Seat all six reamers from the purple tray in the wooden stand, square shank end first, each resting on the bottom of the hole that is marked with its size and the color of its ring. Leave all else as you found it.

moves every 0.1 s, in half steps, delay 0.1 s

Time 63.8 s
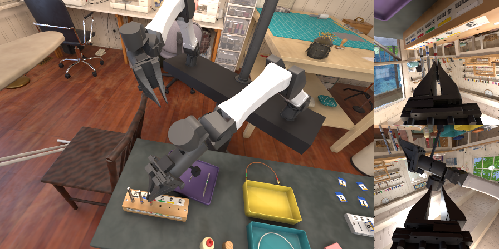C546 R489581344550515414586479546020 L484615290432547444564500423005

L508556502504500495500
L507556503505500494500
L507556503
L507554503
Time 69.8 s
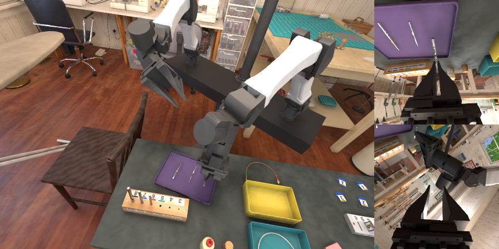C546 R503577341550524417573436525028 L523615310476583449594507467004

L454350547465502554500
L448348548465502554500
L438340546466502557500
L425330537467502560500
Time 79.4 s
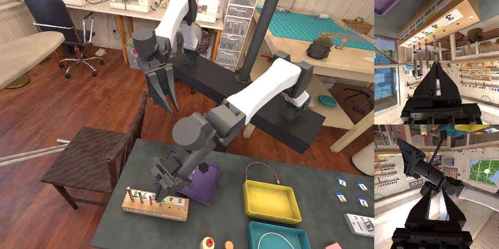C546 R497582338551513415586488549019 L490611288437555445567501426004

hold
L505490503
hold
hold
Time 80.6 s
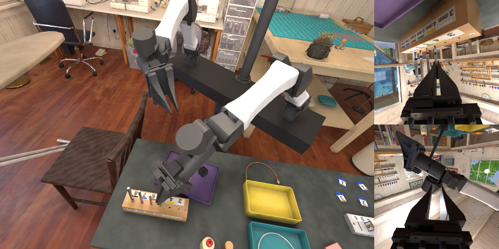C546 R497582338551513415586488549019 L490616288435552444565501424004

L505558503
L507558503
L509556504505500494500
L509550504
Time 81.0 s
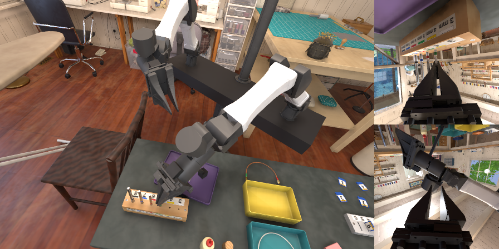C546 R497582338551513415586488549019 L490618288435552444565501424004

hold
hold
L509548504505500494510
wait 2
L509544504
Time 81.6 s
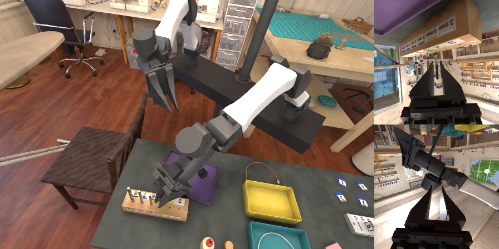C546 R497582338551513415586488549019 L490619288435552444566501424014

R499476506493498506509
R497476505489496508500
R493474506482494518500
R488470507475490530500
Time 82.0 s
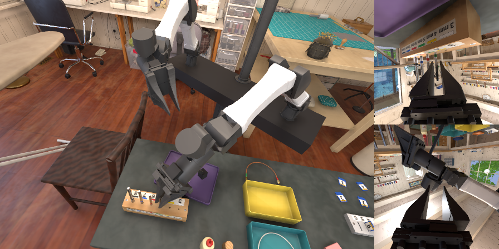C546 R497582338551513415586489549028 L490619288436553444566501424014

R483470507465488541500 L507538503503500495500
R480472510462488548500 L504534502502500496500
R480472510457486553500 L512512512503498499503
R480470510456486555500 L529478532506492501500
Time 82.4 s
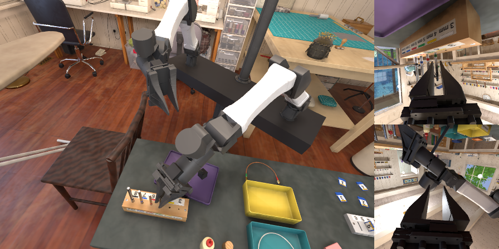C546 R496583338552513416584506553028 L490619288436552444565500424014

R480464508454486555500 L550470557515486496500
R480464508454486555500 L566470576525480490500
R481462511454486555500 L563484586532474484500
R482462509455486554500 L551520588537472478500
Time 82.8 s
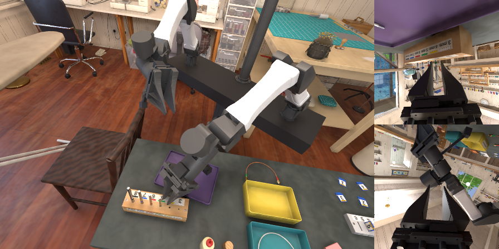C546 R493583339555512417577532555028 L497620295440559445569503428017

R483460512455486554500 L547554593543470470500
R484458510455486554500 L550570599544468463500
R486458511453488553500 L549558597542464462500
R488458512453488553500 L545542592537462464500
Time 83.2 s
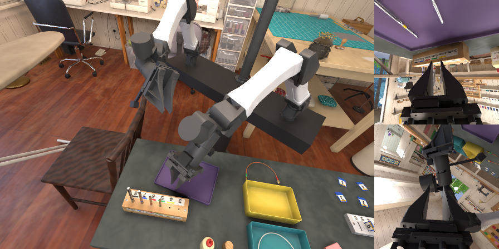C546 R491583340557511418565555553028 L502624307453573451577507437017

R490458513453488553500 L547538591533460463500
R490456513453488553500 L554536592531460459500
R490454513452486555500 L554532588525462461500
R490452515450486554500 L545524581520466463500
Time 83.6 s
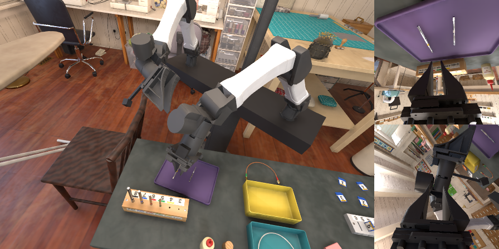C546 R490583340559510420549575545028 L504625318469584456586505450017

R492452516450488554500 L531516566
R495452520451488552500 L508508544508486484500
R498452519451488552500 L495506524503492493500
R499450520451488552500
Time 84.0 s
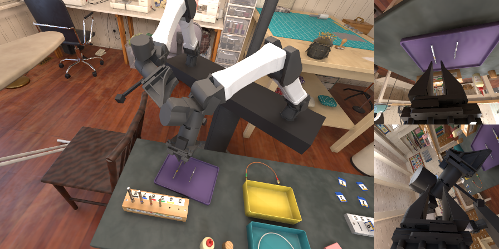C546 R489582342560510421529590533028 L506625328482589459591499458017

R499448520451488552500
R500448522451488552500 L501516503500498496500
R501450525451488552500
R503452526450488549500
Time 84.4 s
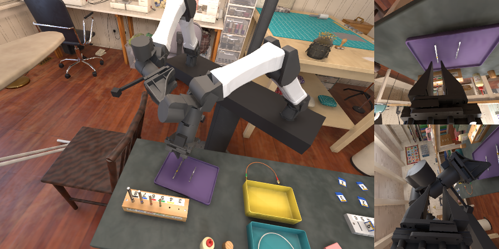C546 R489580344562509422509598518028 L505624328482589459591500459017

R503454526454488547500
R503458526459490540500
R502462523467492533500
R501466521476496522500
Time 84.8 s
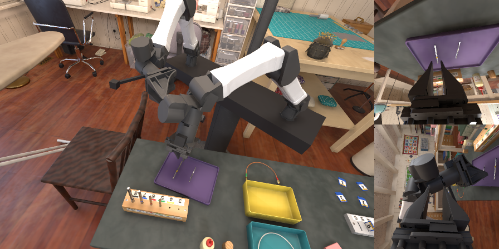C546 R490579346564508424491600503028 L506624328482589459591500459017

R500468518
R500470513
R499470511490498506500
hold
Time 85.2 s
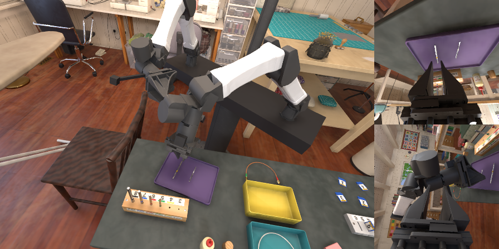C546 R490579347565508424485599498028 L506624328482589459591500459017

hold
L501538494501500498500
L502560487
L501572485503502499500
L505582489
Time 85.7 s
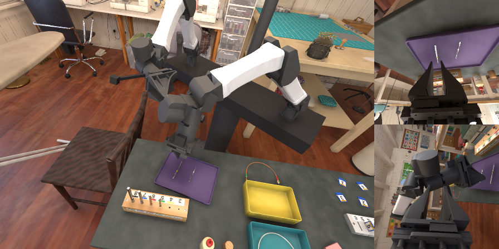C546 R490579347565508424485599498028 L505625327481589459591501459017

L510580494505502494500
L512570494
L509556495503500495500
hold
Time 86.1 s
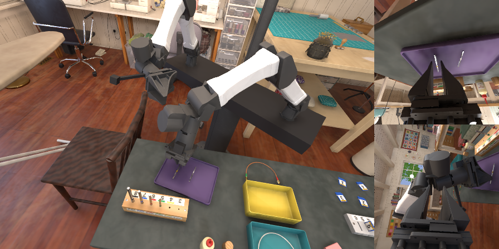C546 R490579347565508424485599498028 L506633326482590460591500459017

L504524497501500498500
L497506496499500502500
L495502496
hold
hold
L497502496499500502483
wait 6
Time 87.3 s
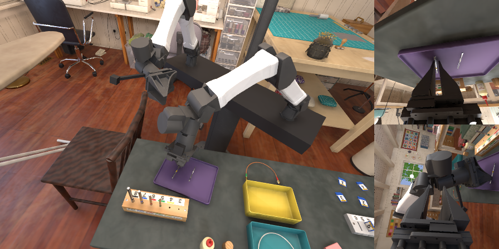C546 R490579347565508424485599498028 L505633326482589459591500459003

L496504498
hold
hold
hold
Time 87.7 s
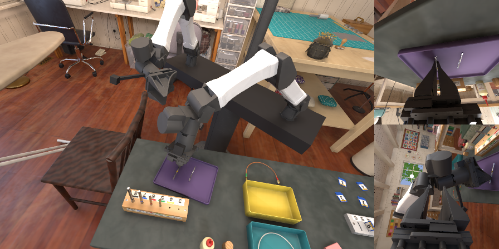C546 R490579347565508424485599498028 L505633326482589459591500459002

hold
L500462509
L502422523501504503500
L503392537505514504500
L497364547509526509500
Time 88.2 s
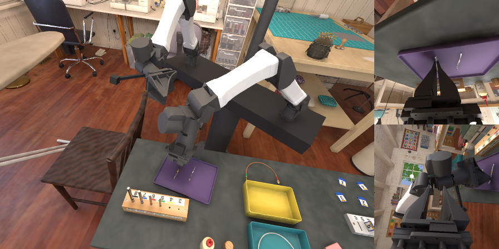C546 R490579347565508424485599498028 L507631328483590460591499458002

L483340558510540516500
L475332566512550521500
L475332570513556524500
L482334576512560526500
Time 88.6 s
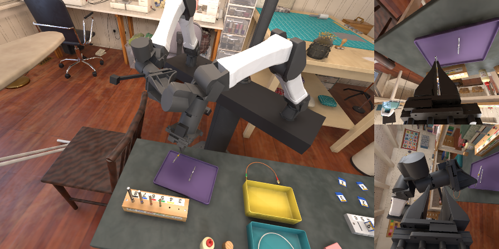C546 R490579347565508424485599498028 L504612334471590468582507444002

L491334575509562527500
L498334574505560527500
L500338569502554528500
L501348563498548528500
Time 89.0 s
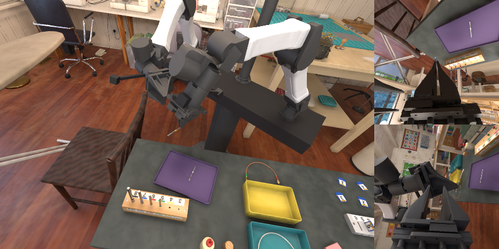C546 R490579347565508424485599498028 L503592343454587481565518426002

L504372548498536523500
L503402535496524518500
L505434522497514512500
L504460515497506507500
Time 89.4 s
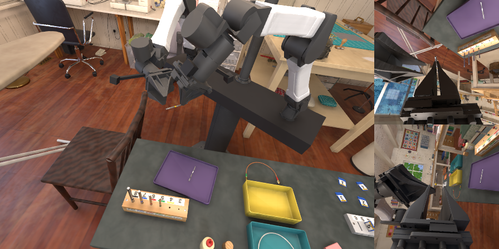C546 R490579347565508424485599498028 L503578347443581486553522418002

hold
hold
hold
hold
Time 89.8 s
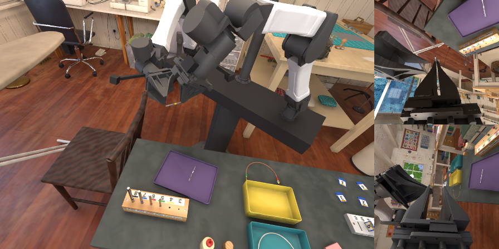C546 R490579347565508424485599498028 L502577348443581486552522418002

R505492485499502502500
R511508463505504503500
R518508449
R520506443
R527514448504502502500
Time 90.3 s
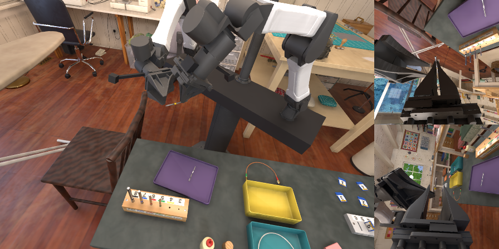C546 R491576343564508424483598496028 L502577348443581486552522418002

R525524461
R519526469504500500500
R514522476
R509518482
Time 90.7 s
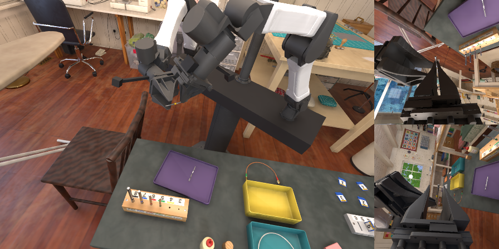C546 R495577338564509424482598497028 L502577348443581486552522418002

hold
hold
R502516490504500500472
hold
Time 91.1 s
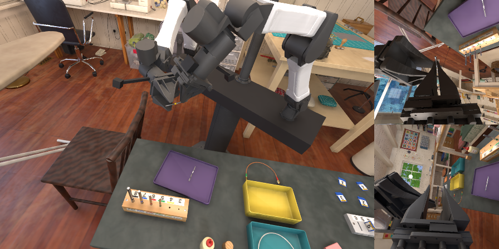C546 R495577338564509424482598497019 L502577348443581486552522418002

hold
R502514490502500501500
hold
hold
L500500500500500500500
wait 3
L499498502500500500522
hold
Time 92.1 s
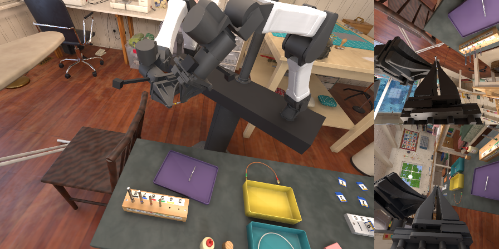C546 R495577338564509424482598497003 L503577347443581486553522418009

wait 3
R502514492504500497500 L495486502499500506500
R501512494507502494500 L488472501496498514500
R503512499518504486500 L472458493492496527500
R504512506527508475500 L457446484487490542500
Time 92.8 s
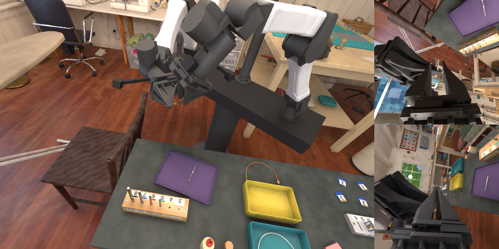C546 R495577338564509424483598498003 L502577347443581485553522418024

R505516509539510465500 L453438482484486552500
R506516512544514459500 L455432483483484558500
R508516515547516458500 L464434487482484560500
R509512518545516457500 L474440490483484558500
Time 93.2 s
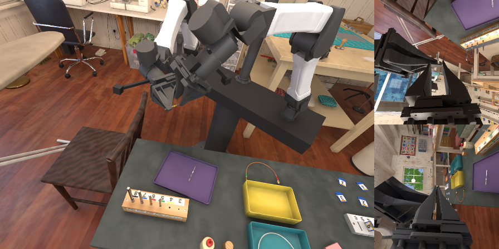C546 R495581338563512423496599513003 L499576346432571479553527419024

R509508518545518457500 L480446495484484557500
R508510520544520459500 L482448496485482555500
R508512520544520459500 L483448494483482554500
R509512522542522458500 L485448495483482554500
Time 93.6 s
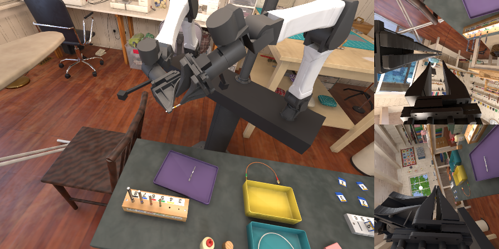C546 R495584340560516421515594530003 L500575346422556471553533421024

R511512523542524458500 L489446495482482556500
R511512523542524458500 L491446496481482555500
R511508523540526457500 L494442495481482555500
R511504523538526456500 L495440496480482557500
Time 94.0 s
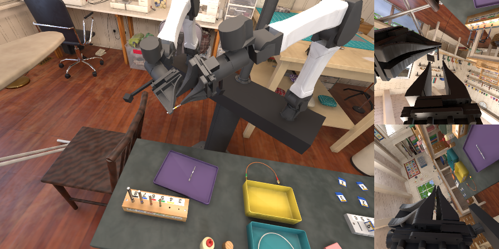C546 R496587342555520419534583544003 L500575346416539462552537423024

R510504525538528456500 L498438495480482557500
R510504525538528458500 L503440495480482557500
R513502524535528459500 L504462497481482549500
R516502523532526460500 L503490499481484540500
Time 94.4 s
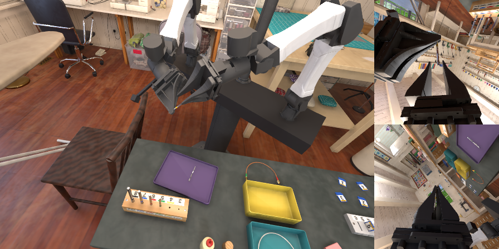C546 R497589344550523417554567551003 L501574346414521454550540423024

R518498522526522468500 L505512504485488526500
R518494518 L503528508489492515500
R515490514 L503538508494496504500
R513486510505504494500 L504540506498500495500
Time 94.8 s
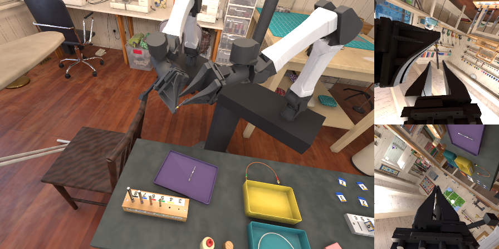C546 R498590346546526415566553553003 L502576347414509449549541424024

L504532506
R509486509500500500500 L503522504
L503520504500500496500
R507486508500500500500
R507486508 L503520504500500496476
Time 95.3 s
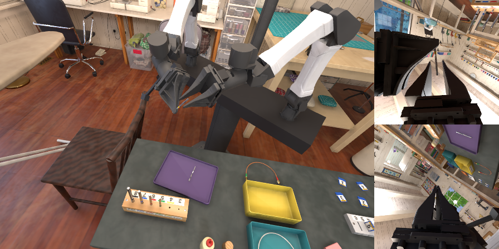C546 R499590346546526415568552553003 L502579347414510449550541424024

hold
hold
hold
hold
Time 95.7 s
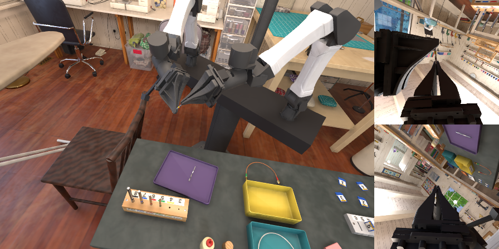C546 R499590346546526415568552553003 L502579347414510449550541424003

hold
R507486508500500500515
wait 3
R505484513 L503524504499500493500
R494482531498496499500 L506532505499502488500
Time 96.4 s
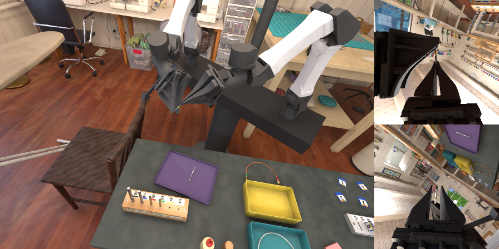C546 R499590346546526415568552553018 L502579347414510449550541424003

R485480546 L504546497499502479500
R479476559 L495562473497502463500
R472472560 L485578442497502450500
R474470550497498501500 L473584412497502441500
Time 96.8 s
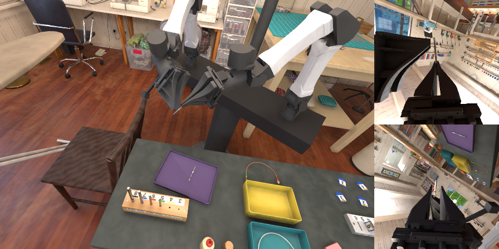C546 R496589352546527415568551553018 L501583345415517449553535423003

R483474536497498501500 L474584388496500438500
R495480524499498502500 L484588380499500437500
R501488516 L495596385501502436500
L507602388504504436500
